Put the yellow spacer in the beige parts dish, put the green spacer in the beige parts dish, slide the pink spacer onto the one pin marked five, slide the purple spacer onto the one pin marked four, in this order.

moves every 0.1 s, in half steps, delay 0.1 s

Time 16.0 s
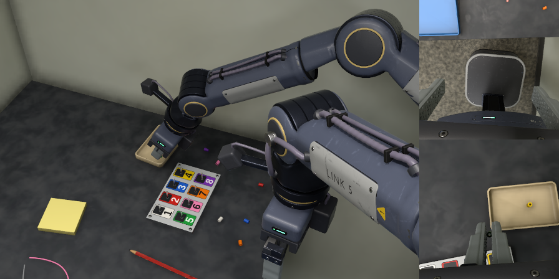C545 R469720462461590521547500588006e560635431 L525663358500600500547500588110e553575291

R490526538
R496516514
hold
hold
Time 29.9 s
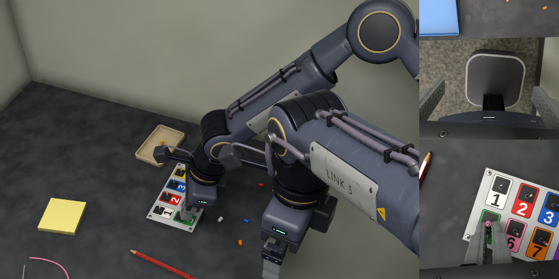C545 R486728423477597499497500600006e561624426 L525663358500600500547500588110e553575291

R501502498501500479500
R501500498
hold
hold
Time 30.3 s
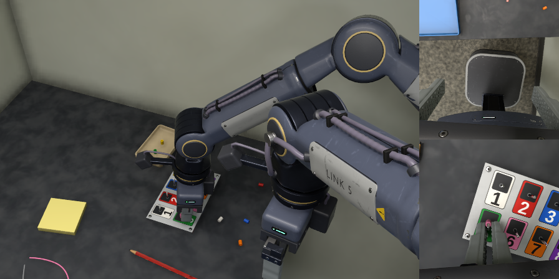C545 R486729423490599500497500600006e558627424 L525663358500600500547500588110e553575291

R500498500500500500500
hold
hold
hold
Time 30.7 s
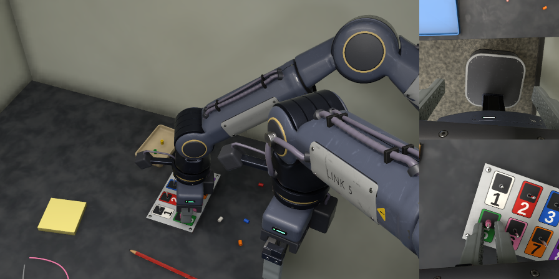C545 R486729423490599500497500600013e558627423 L525663358500600500547500588110e553575291

hold
R503474499
R503450502501500503505
R505442515502506508500
R509458530504514517500
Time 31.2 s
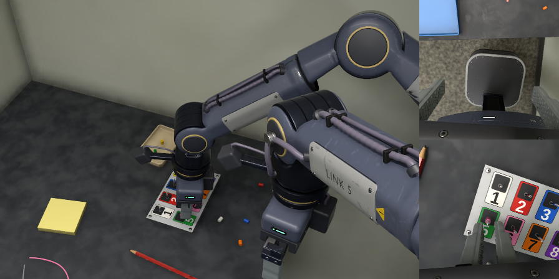C545 R486722423488599500497500600013e561622424 L525663358500600500547500588110e553575291

R513476554505518525500
R516488572506522528500
R516494582508524529500
R515496584507524530500
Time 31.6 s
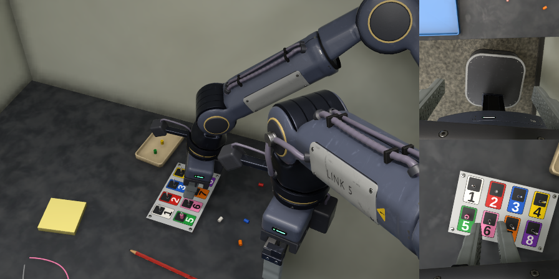C545 R489718435473596506511497599018e568614428 L525663358500600500547500588110e553575291

R518500583508522531500
R518504580508522531500
R516506582508524531500
R516508582507524530500
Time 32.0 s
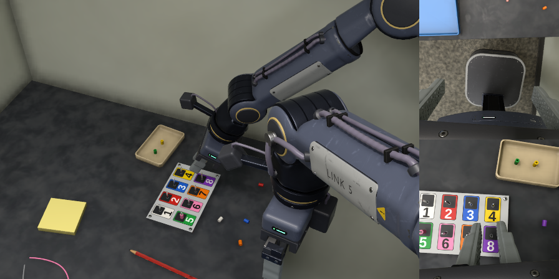C545 R492719452454587518528496596018e571611429 L525663358500600500547500588110e553575291

R516512579507524530500
R515518576508522529500
R509524556508518524500
R506526535505514518500e454536468
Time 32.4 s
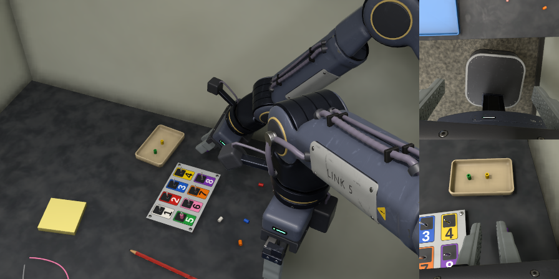C545 R495722468441575530544499590018e566614425 L525663358500600500547500588110e553575291

R503520514502508511500
R502512504
hold
hold
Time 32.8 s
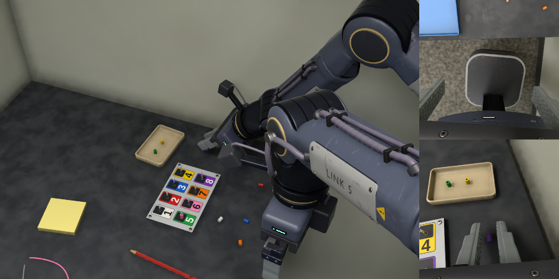C545 R495726471438571534548501587018e562618422 L525663358500600500547500588110e553575291

hold
hold
R500508500
R498518499503500499500
R498518499
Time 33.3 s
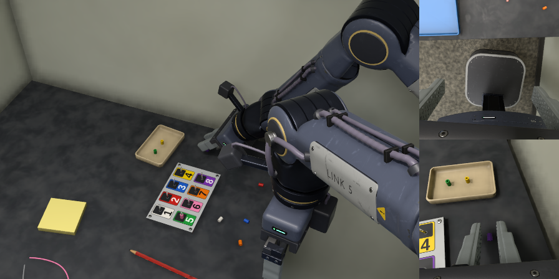C545 R495727471438571534548500588018e560620422 L525663358500600500547500588110e553575291

R499510497
hold
hold
hold
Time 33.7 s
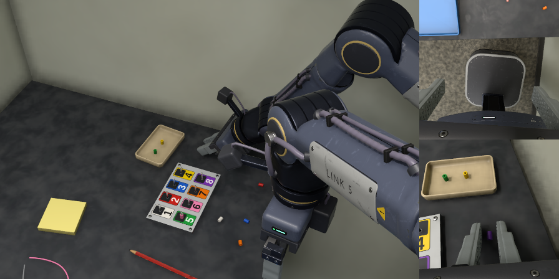C545 R495730471438571535548499587018e559621421 L525663358500600500547500588110e553575291

R500498500500500500495
hold
hold
hold
R501498498500500500496
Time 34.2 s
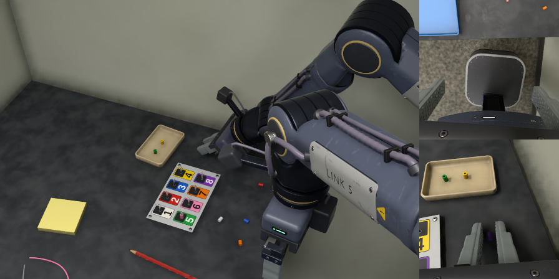C545 R495730471438571535548499587013e559621421 L525663358500600500547500588110e553575291

hold
R501498498500500500497
hold
hold
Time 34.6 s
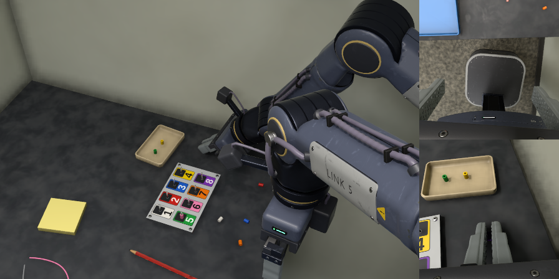C545 R495730471438571535548499587006e559621421 L525663358500600500547500588110e553575291

hold
R503498499500500500497
hold
hold
R501498498500500500504
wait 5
R501490498
R501480498500498500500
R501478498506492494500
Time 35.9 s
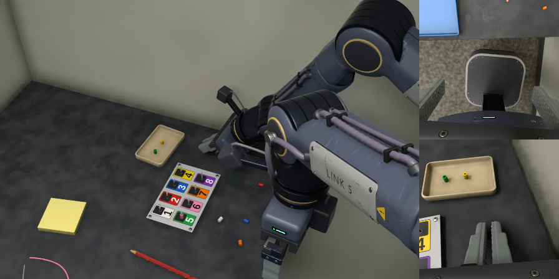C545 R495728471438571534548499588006e560619422 L525663358500600500547500588110e553575291

R503482499511484486500
R501482498516476482500
R500480500518474479500
R499482497518474476500
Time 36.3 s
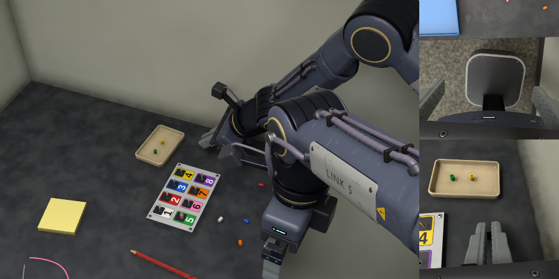C545 R495724471442575533534485593006e563616423 L525663358500600500547500588110e553575291

R499482497517474478500
R500482496518474479500
R500482493518472479500
R498486489517474478500
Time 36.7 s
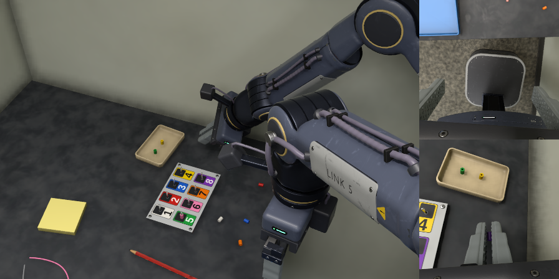C545 R494721470448579532513470594006e567613426 L525663358500600500547500588110e553575291

R497486491518474476500
R494488487520472477500
R495490485518472479500
R495492485518474479500
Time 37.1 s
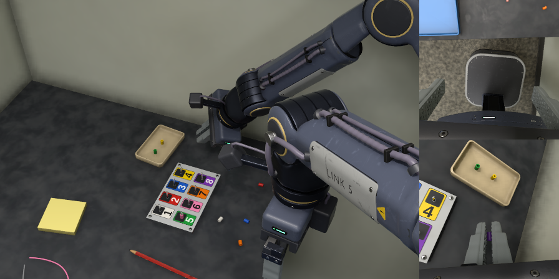C545 R493719468455583534488457590006e569613429 L525663358500600500547500588110e553575291

R494492484520474477500
R492494483518472476500
R494496484517474478500
R494496484518474479500
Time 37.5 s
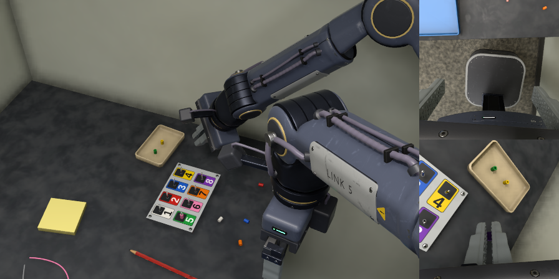C545 R492718465463585537465450579006e568614428 L525663358500600500547500588110e553575291

R493496481518474479500
R492498483520472477500
R493498486518474479500
R494500484518474479500
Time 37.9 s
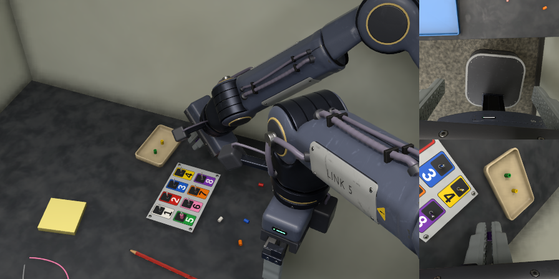C545 R490718463468586541445448565006e566615426 L525663358500600500547500588110e553575291

R494498484518474479500
R494500484518472476500
R494500484518472476500
R494500484518474479500
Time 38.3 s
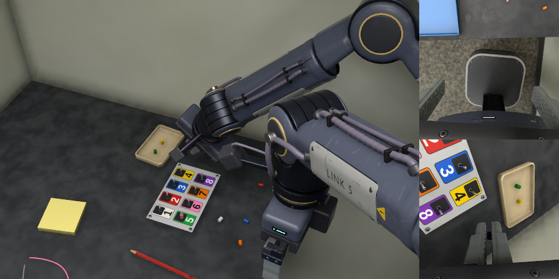C545 R488718459474585546426452547006e563616423 L525663358500600500547500588110e553575291

R494500484518474479500
R494502484520474477500
R493502486518474479500
R494502484518472479500
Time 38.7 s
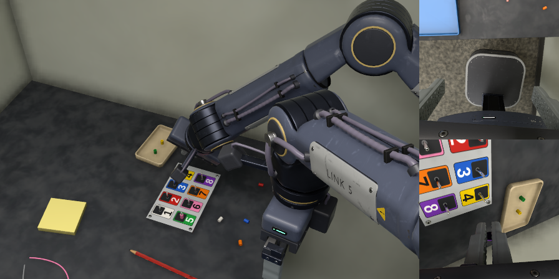C545 R486719456478582553411461523006e558619418 L525663358500600500547500588110e553575291

R495502485518472479500
R494504484518474479500
R495506485520474477500
R494506487520474477500
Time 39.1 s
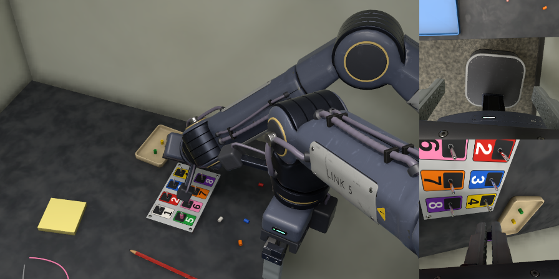C545 R485720453480578559403475500006e555621413 L525663358500600500547500588110e553575291

R496508488517474478500
R495510490517474478500
R497512493518474479500
R498512496516476482500e489520491
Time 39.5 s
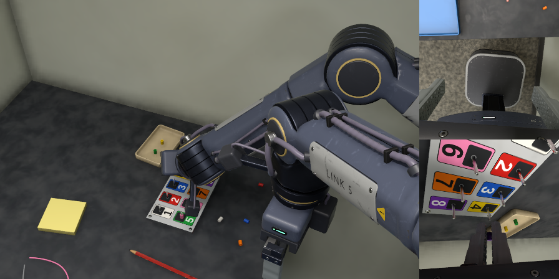C545 R484722451481573565402492480006e552625409 L525663358500600500547500588110e553575291

R499510497511482486500
R500508500507490493500
R502504501
R503502499
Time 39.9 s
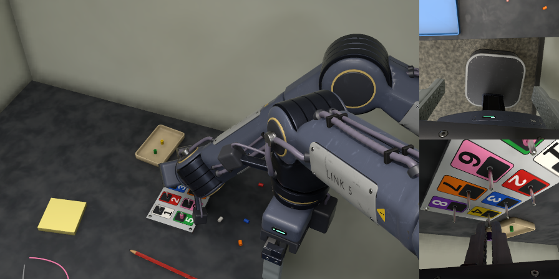C545 R483724451480571568404500471006e551627408 L525663358500600500547500588110e553575291

hold
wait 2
R500502500
R500504500
R501506498
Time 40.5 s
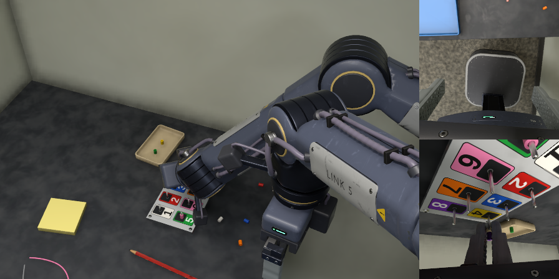C545 R483725451480571568404500471006e551628408 L525663358500600500547500588110e553575291

hold
R502502501
R502502501
R503504499
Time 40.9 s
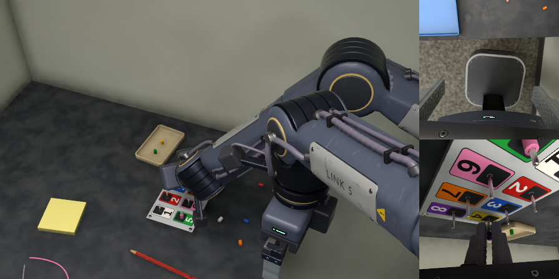C545 R483726451480571568404500471006e550628408 L525663358500600500547500588110e553575291

R501502498
hold
hold
R503502499500500500507
R503506499497500498500
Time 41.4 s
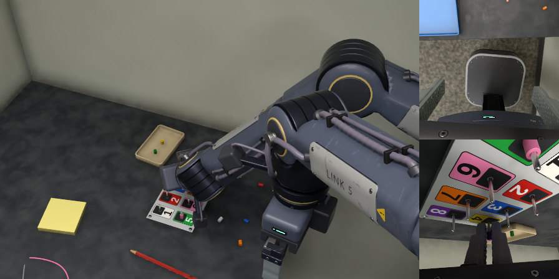C545 R483726451480571568404500471006e550629408 L525663358500600500547500588110e553575291

R503506499484500495500
R502504497472500492500
R502500497466500490500
R502500497463500491500
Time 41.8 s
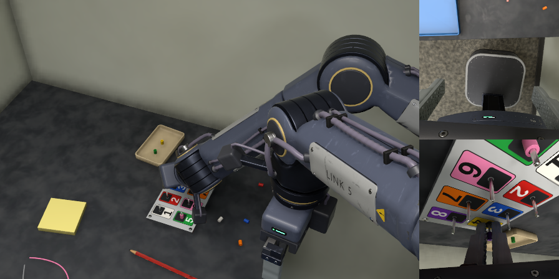C545 R483728451482578561404500471006e552629413 L525663358500600500547500588110e553575291

R502502497463500491500
R502502497464500489500
R501502498464500489500
R501502498464500489500
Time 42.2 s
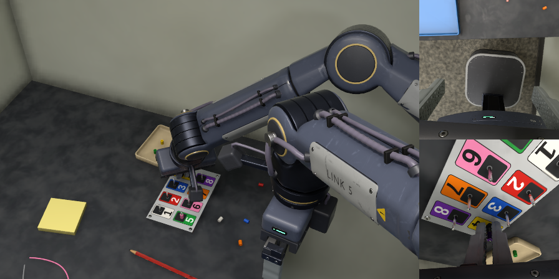C545 R483728450489592538404500471006e556632424 L525663358500600500547500588110e553575291

R501502498463500491500
R501502498466500490510
R501502498478500493507
hold
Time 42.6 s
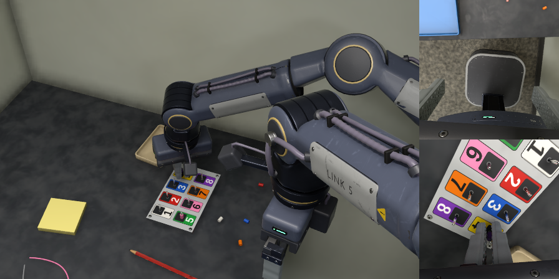C545 R483729450497599511404500471008e557643430 L525663358500600500547500588110e553575291

R503500499
R503498499502500501500
R503498499
hold
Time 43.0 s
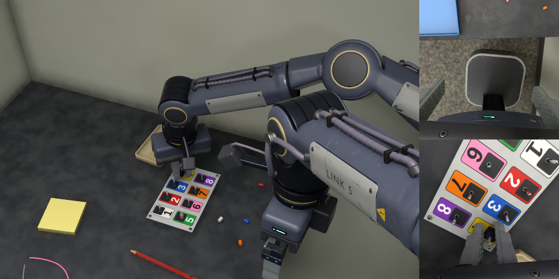C545 R483729450497599510404500471013e558643430 L525663358500600500547500588110e553575291

hold
hold
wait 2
R503470499
R503440499500500500531
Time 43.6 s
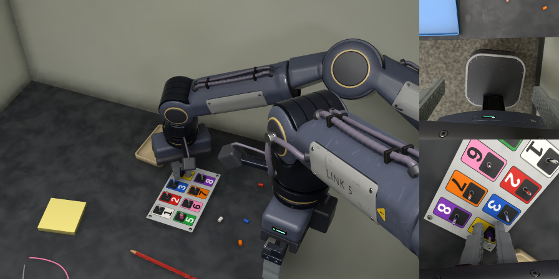C545 R484727450497599510404500471013e558642430 L525663358500600500547500588110e553575291

R511420498
R523424493
R540426493
R553434491
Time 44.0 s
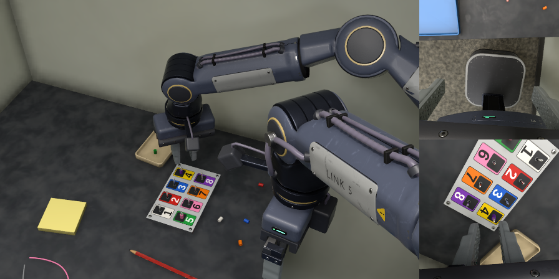C545 R486714450497599510404500471031e561633431 L525663358500600500547500588110e553575291

R553448491
R540462493
R525480495
hold
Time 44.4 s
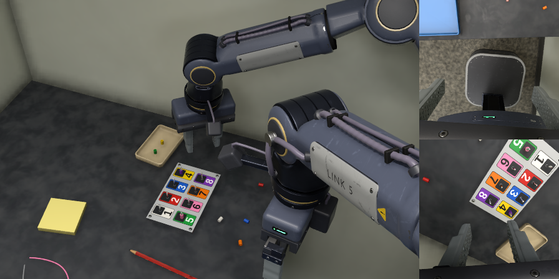C545 R496704448497599510404500471044e571618434 L525663358500600500547500588110e553575291

hold
R501498498
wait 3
R500498500
hold
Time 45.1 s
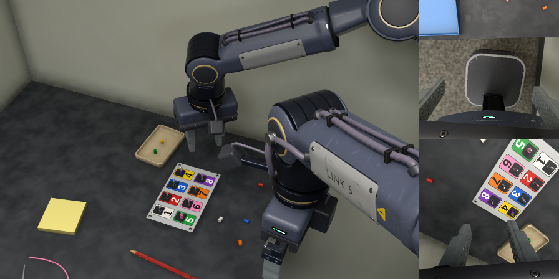C545 R496704448497599510404500471044e571618434 L525663358500600500547500588110e553575291

R501498498
hold
hold
hold
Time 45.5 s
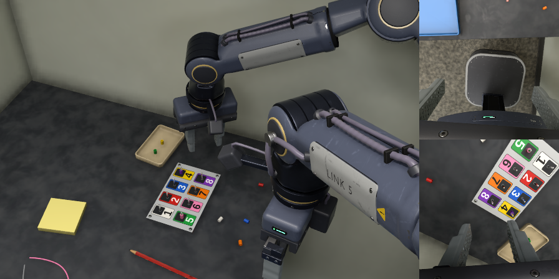C545 R496704448497599510404500471044e571618434 L525663358500600500547500588110e553575291

hold
hold
R501498498
hold
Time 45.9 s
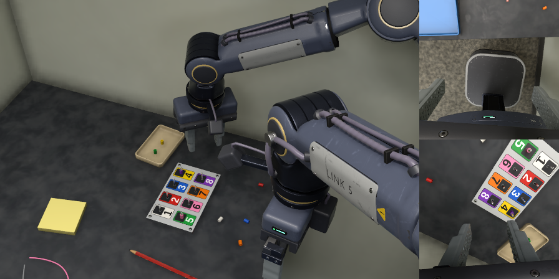C545 R496704448497599510404500471044e571618434 L525663358500600500547500588110e553575291

done
